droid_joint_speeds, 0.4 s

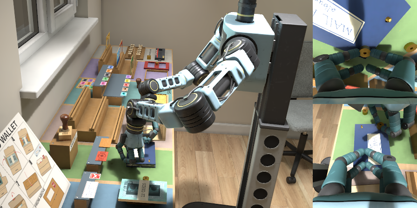R joints 26 8 -55 87 60 -64 38, 372 139 44, -11 70 -71, 99 15 0, 0, tips 18 -7 130, 19 7 130, -19 8 130, -19 -5 130. L joints 52 60 -84 109 52 -72 5, 420 274 14, 13 11 -99, -63 78 0, 15, tips 19 16 108, 19 -16 108, -19 -10 105, -19 10 105. Torso joints 711. Base. Camera 207 1393 795, 10 -90 -42, -99 -13 6

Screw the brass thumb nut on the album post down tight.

[0.00, 0.00, 0.00, 0.00, 0.00, 0.00, 0.00, 1.00, 0.000, 0.000, 0.000, 0.000, 0.000, 0.000, 0.000, 0.000, 0.000, 0.000, 0.000, 0.000, 0.13, 0.09, -0.16, 0.00, 0.28, 0.39, -2.26, 1.00, 0.000, 0.000, 0.000, 0.000, 0.002, -0.002, 0.000, 0.003, 0.000, 0.000, 0.000, 0.000, 0.000, 0.000, 0.000, 0.000]
